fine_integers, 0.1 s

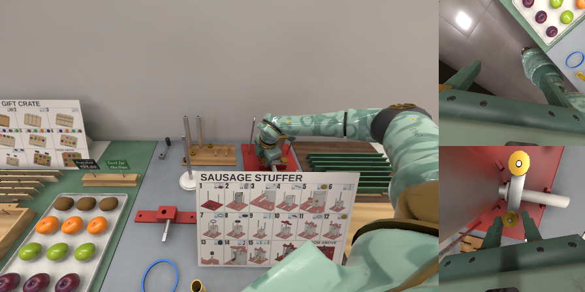R 451 -449 73, 11 -18 -98, -98 13 -13, 36. L 300 442 343, 1 0 -100, 0 -100 0, 110. Base. Camera 116 -41 625, 63 -36 -69, -49 -87 0
45085,-44924,7294,20310,-23316,3221,3646,30033,44246,34266,31376,-10,93,11000,0,0,0

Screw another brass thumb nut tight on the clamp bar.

45125,-44905,7312,22192,-21257,3158,4254,30061,44256,34245,31377,-10,84,11000,2,2,2
